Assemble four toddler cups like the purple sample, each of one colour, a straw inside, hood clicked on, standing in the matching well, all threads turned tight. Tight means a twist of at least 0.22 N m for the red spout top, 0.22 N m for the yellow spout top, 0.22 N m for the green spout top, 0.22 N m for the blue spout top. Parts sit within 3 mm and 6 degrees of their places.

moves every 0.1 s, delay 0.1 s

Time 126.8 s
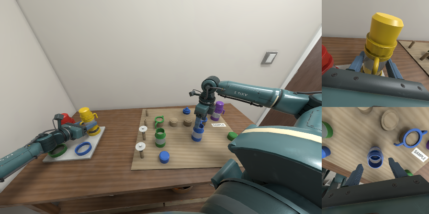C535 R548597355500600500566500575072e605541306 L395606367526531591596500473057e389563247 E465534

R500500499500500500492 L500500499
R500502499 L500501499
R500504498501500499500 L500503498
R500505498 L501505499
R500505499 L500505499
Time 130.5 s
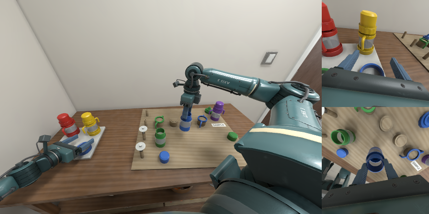C535 R527582357500600500551500586038e594540320 L402611342525531592596501474088e377568222 E465534

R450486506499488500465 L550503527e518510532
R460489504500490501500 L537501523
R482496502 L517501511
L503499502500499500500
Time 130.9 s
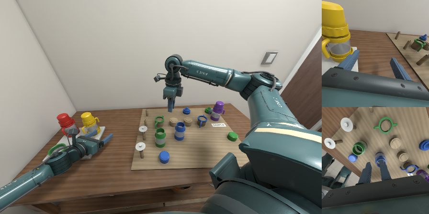C535 R509577359500600499537500593019e578535332 L421612351525531592596500473088e383572233 E465534

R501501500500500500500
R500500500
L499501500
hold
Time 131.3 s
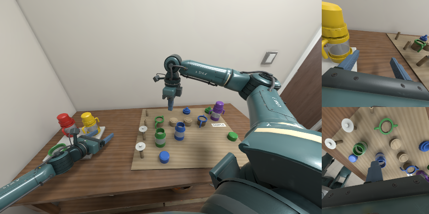C535 R509577359500600499537500593000e577535332 L421612351524531592597500474088e384572233 E465534

R500500500500500500540 L500499500
R500499500500500500540
R500499500500500500540
R500499500500500500540
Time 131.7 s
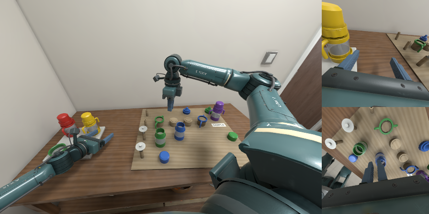C535 R509576359500600499537500593016e577535332 L421612351524531592597500474088e383572233 E465534

R502502500500499500540
R506509499500496500540
R513518498501492500533
R521527498501487500500
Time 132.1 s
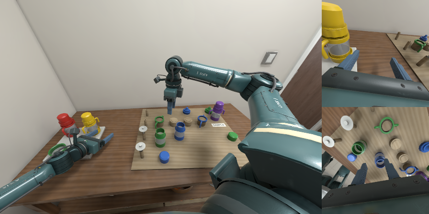C535 R510579358500600500533500594052e578536332 L421612351524531592597500474088e384572233 E465534

R525533497500483500500
R525533497500483500500
R521528497500486500500
R515519497500490500500
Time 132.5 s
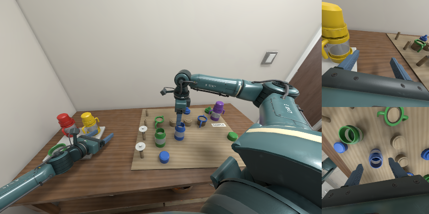C535 R521592357500600500510500599072e587540326 L420612351524531592597500474088e383572233 E465534

R509511499500494500500
hold
R501501500
hold
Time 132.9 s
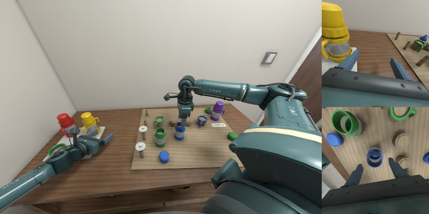C535 R524597357500600500502500600072e591541323 L420612351524531592597500474088e383572233 E465534

hold
R500505500500500500492
R499511500
R499516499
R499518499
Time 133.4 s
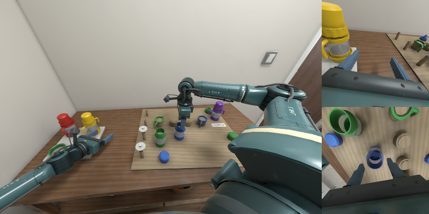C535 R524600357500600500502500600064e591542323 L420612351524531592597500474088e383572233 E465534

R500515499
R500511500
hold
hold
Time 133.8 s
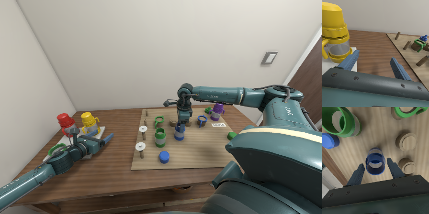C535 R524606356500600500502500600064e590543323 L421612351524531592597500474088e383572233 E465534

R500500500
hold
R500500500500500500460
R500500500500500500460
R500500500500500500460
R500500500500500500460
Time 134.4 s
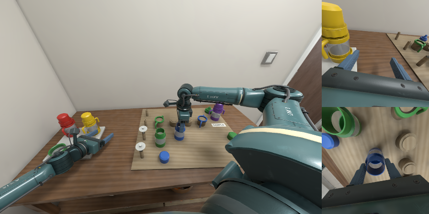C535 R524606356500600500502500600049e590543323 L420612351524531592597500474088e383572233 E465534

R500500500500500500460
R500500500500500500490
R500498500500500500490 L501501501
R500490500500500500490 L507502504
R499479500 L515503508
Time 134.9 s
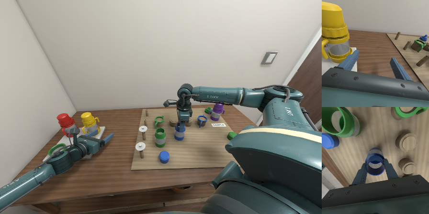C535 R524606356500600500502500600045e590543323 L421612352524531592597500474088e384572234 E465534

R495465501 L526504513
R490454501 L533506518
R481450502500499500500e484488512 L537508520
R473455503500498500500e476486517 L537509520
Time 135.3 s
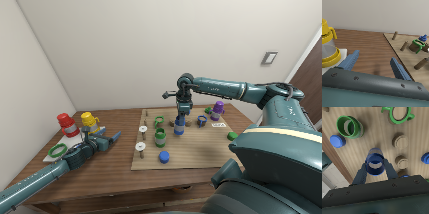C535 R521591357500600500502500600045e589541324 L431614357525531592597500474088e390575240 E465534

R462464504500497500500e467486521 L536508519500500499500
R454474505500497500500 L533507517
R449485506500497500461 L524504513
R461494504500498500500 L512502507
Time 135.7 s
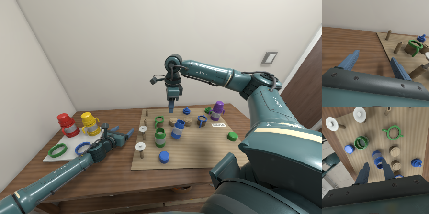C535 R506575358500600500499500600035e575535333 L446617365525531592597500474088e401579250 E465534

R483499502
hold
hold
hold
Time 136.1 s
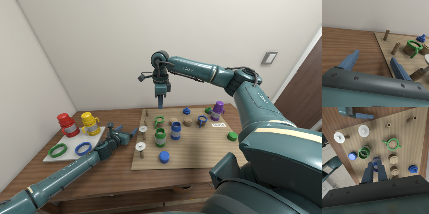C535 R496573360500600500497500600008e566534337 L449618367525531592597500474088e404580252 E465534

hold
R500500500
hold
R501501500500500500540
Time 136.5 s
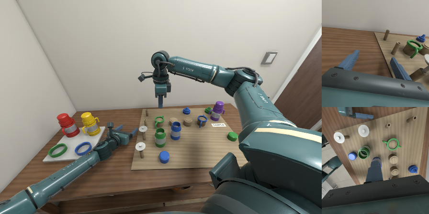C535 R496574360500600500497500600000e566534337 L449618367525531592597500474088e404580252 E465534

R505505499500499500540
R511511499500498500540
R519519499500497500540
R525526498500497500540
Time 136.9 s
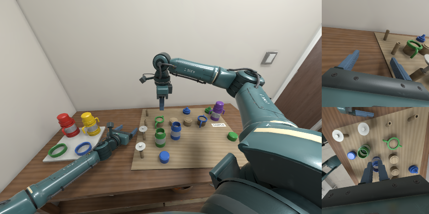C535 R499576359500600500495500600020e568535336 L449618367525531592597500474088e404580252 E465534

R528530498500496500540
R528529498500496500534
R527527498500496500500
R525525498500496500500
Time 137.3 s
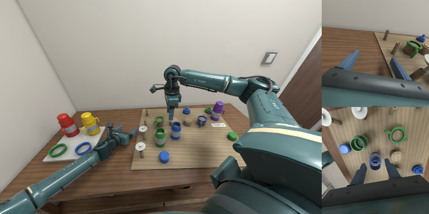C535 R510588358500600500490500599056e579539331 L449618367525531592597500474088e404580252 E465534

R518519498
R510511499500498500500
R504505500
hold
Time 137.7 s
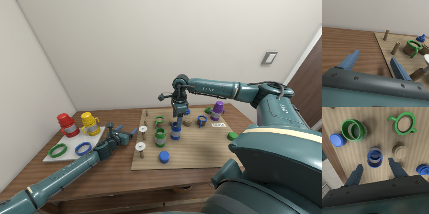C535 R518596358500600500485500599072e586542327 L449618367525531592597500474088e404580252 E465534

hold
hold
R500505499500500499492
R500511499
R500517499
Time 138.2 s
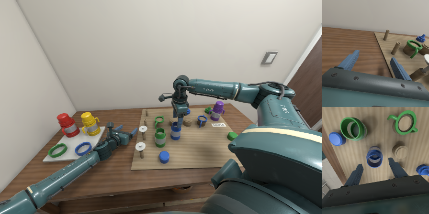C535 R518597358500600500485500599070e586542327 L449618367525531592597500474088e404580252 E465534

R500518499
R500515499
R500510499
R500505500
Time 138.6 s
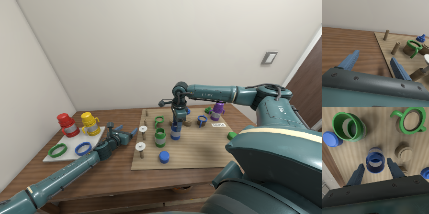C535 R518604357500600500485500599064e586543327 L449618367525531592597500474088e404580252 E465534

R500502500
hold
hold
R500500500499500500460
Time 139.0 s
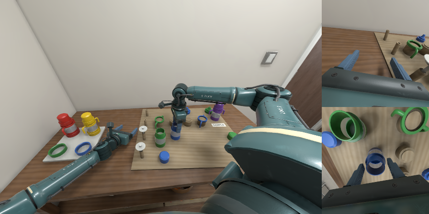C535 R518606357500600500485500599064e586544327 L449618367525531592597500474088e404580252 E465534

R500500500499500500460
R500500500500500500460
R500500500500500500460
R500500500500501500490
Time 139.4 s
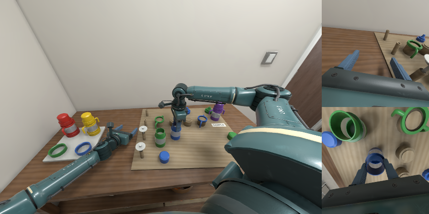C535 R518606357500600500485501599045e586544327 L449618367525531592597500474088e404580252 E465534

R500500500500500500490
R500500500500500500490
hold
hold
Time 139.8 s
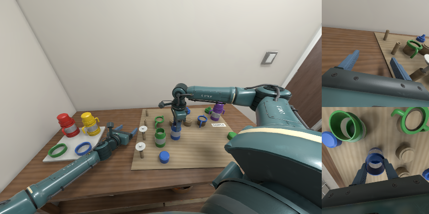C535 R518606357500600499486501599045e586544327 L449618367525531592597500474088e404580252 E465534

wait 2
R499490500501499500500
R498479500
R497464500
R493453501e494488503
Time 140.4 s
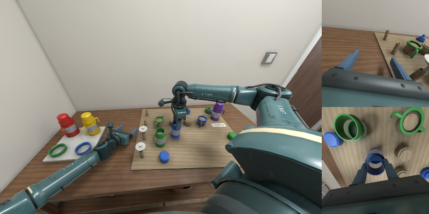C535 R518602357500600500485500599045e586543327 L449618367525531592597500474088e404580252 E465534

R486450501500500500500e487485508
R478453502
R468461504
R459469505
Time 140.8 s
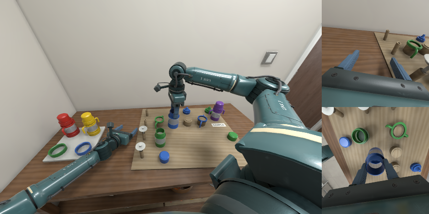C535 R512581358500600500485500599045e581537330 L449617367525531592597500474088e404580252 E465534

R452481505
R448492506
R447502506
R448507506
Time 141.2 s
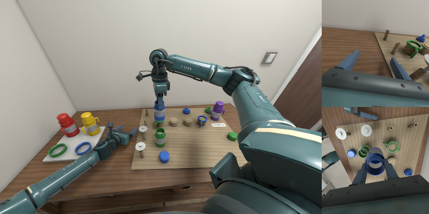C535 R492572360501600500485500599045e561533338 L449617367525531592597500474088e404580252 E465534

R448510506
R449512506
R450516506
R452521506
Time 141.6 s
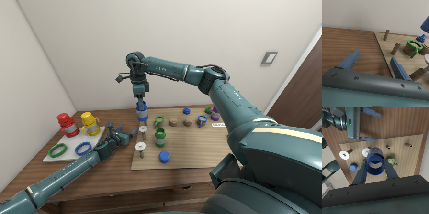C535 R470575363501600500485500599045e540533341 L449617367525531592597500474088e404580252 E465534

R460530506
R469540505
R480545504
R489544502
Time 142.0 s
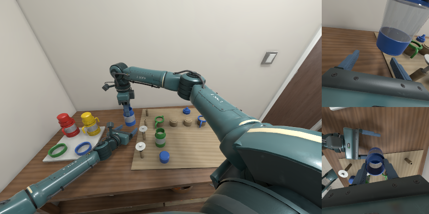C535 R452588365501600500485500599045e522538339 L449617367525531592597500474088e404580252 E465534

R496533501
R499521501
R500509500
R500503500
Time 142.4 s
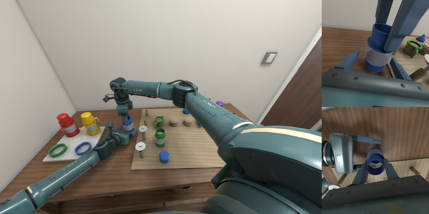C535 R449602366501600501485500599045e518545338 L449617367525531592597500474088e404580252 E465534

hold
hold
R501505500 L501500501
R501509500 L502500502
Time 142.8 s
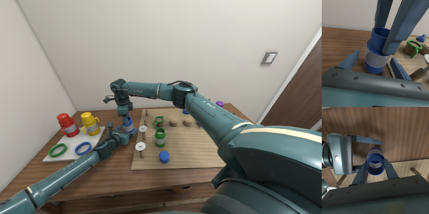C535 R449603366500600501485499599045e518545338 L449617367525531592597500474088e404580252 E465534

R501511501 L502500502
R500508501 L502500502
R500504500
hold
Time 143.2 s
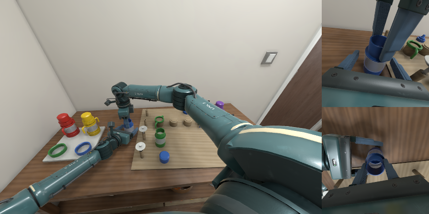C535 R449607366500600501485499599045e518547338 L450617368525531592597500474088e405580252 E465534

hold
hold
R500500500500501500537 L500500500500500500460
R500499500 L500500500500500500460
R500499500500500500500 L500500500500500500460
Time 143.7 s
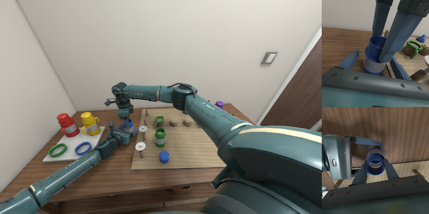C535 R449607366500600501485499599050e518547338 L450617368525531592597500474086e405580253 E465534

L500500500500500500460
L500500500500500500460
R500498500 L500500500500500500460
R501491500 L500500500500500500490
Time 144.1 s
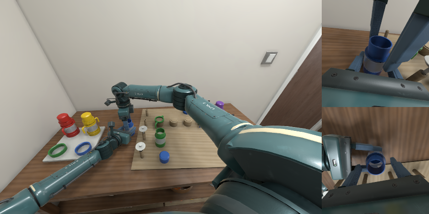C535 R449607366500600501485499599082e518547338 L450617368525531592597500474057e405580253 E465534

R505482501499499500500 L500500500500500500490
R520474503499496500500 L500500500500500500490
R535472506500492500500
R546478508500490500500e546487508 L500500500
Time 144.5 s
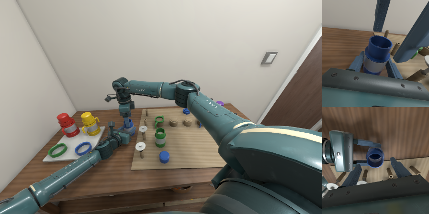C535 R453600366501600500483500598082e523544340 L450617368525531592597500474057e405580253 E465534

R552486509500489500500e548491505
R554493510500488500500e550495501
R555498509499488500500
R554500509499489500500
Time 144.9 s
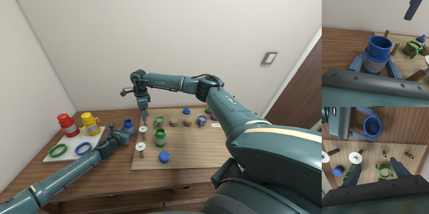C535 R474594370500600501467499594082e544540342 L450618368525531592597500474057e405580253 E465534

R555502509500489500500
R555504509500488499500
R555506510500488499500
R554507510500489500500
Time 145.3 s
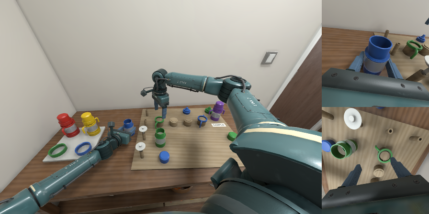C535 R498594374500600500451500587082e564541338 L450618368525531592597500474057e405580253 E465534

R554507509500489500500
R554507509500488499500
R554508509500488499500
R554508509500489500500
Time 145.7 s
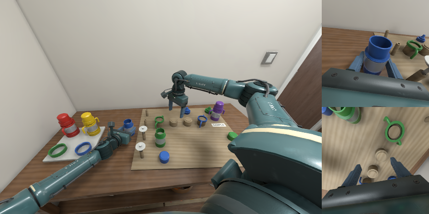C535 R522597378500600500436500577082e580542331 L450618368525531592597500474057e405580253 E465534

R554509510500489500500
R554510510500488500500
R553512509500488499500
R549514508500489499500
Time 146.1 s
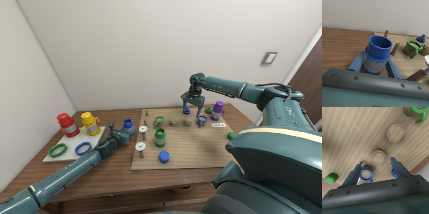C535 R545601382500600500424500565082e591543323 L450618368525531592597500474057e405580253 E465534

R543515507500491500500
R530514505500494500500
R516511502500497500500
R506507501
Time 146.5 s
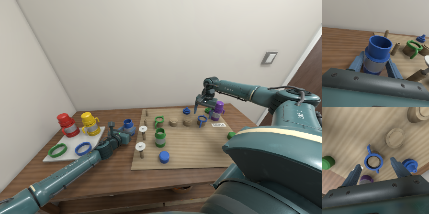C535 R564607385500600500416500554082e596543318 L450618368525531592597500474057e405580253 E465534

R502502501500499499500
hold
R499500500
hold
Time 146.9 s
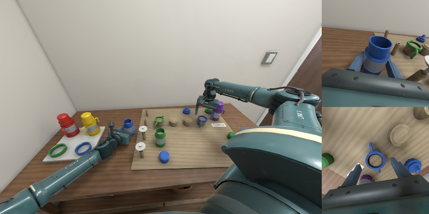C535 R565609385500600499415500552082e596543318 L450618368525531592597500474057e405580253 E465534

hold
R500507500
R500513500
R499515500500500501500
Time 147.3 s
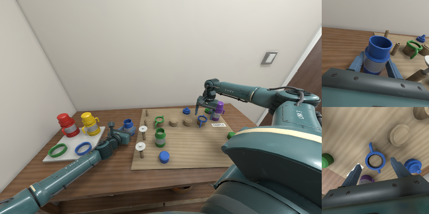C535 R565610385500600500415501553082e596543318 L450618368525531592597500474057e405580253 E465534

R500512500
R500507500
hold
hold
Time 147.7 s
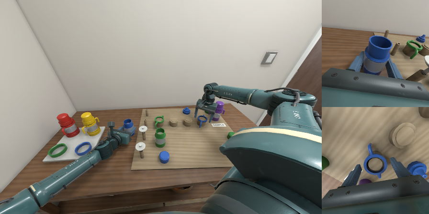C535 R565615385499600500415500552082e595544319 L450618368525531592597500474057e405580253 E465534

hold
R500499500500500500460
R500500500500500500460
R500500500501500500460
R500500500500500500460
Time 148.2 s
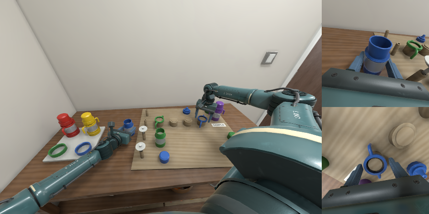C535 R565615385499600500415500553069e595544319 L450618368525531592597500474057e405580253 E465534

R500500500500500500460
R500500500500500500490
R500495500500500500490
R500485500500500500490
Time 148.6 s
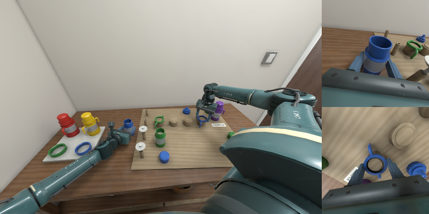C535 R565615385499600500415500552061e596544318 L450618368525531592597500474057e405580253 E465534

R494473499
R484463497
R472462495500499500500
R460468493499498500500e490495511
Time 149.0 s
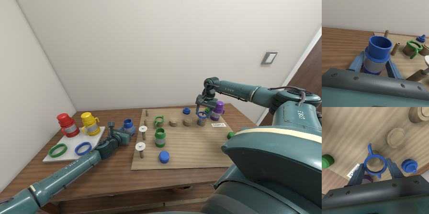C535 R562605384499600500415499553061e596543318 L450618368525531592597500474057e405580253 E465534

R452478492499498500500e485494515 Le500499499
R448485492500498500500
R447489491500498500500
R447492491500497500500
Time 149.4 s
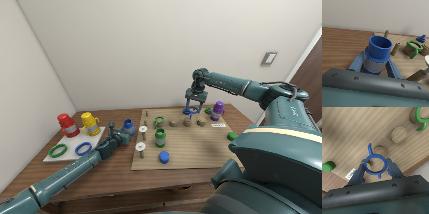C535 R543594381500600500413500550061e590541323 L450618368525531592597500474057e405580253 E465534

R447493491
R446493491500498500500
R446493491500497500500
R447494491500497501500e465494516
